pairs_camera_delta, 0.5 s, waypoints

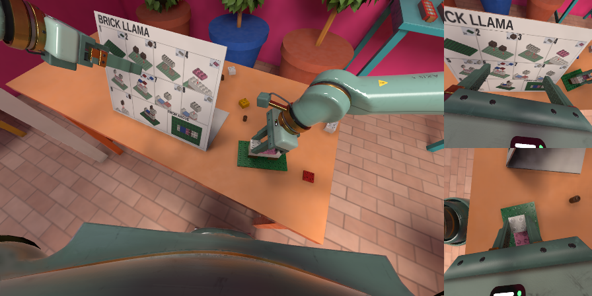R 102 -11 439, -43 39 81, 10 -88 47, 31. L -236 -203 337, 41 -17 90, 81 52 -27, 110. Base. Camera 452, 0 -47 -88

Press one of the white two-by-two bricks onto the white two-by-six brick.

R: position x=+0 y=+8 z=+14 rotation rx=+0.0 ry=+0.1 rz=+0.1 grip=-10 | L: position x=+0 y=+0 z=-1 rotation rx=+0.0 ry=+0.2 rz=+0.4 | base forward=+0 left=+0 turn_left=+0.0
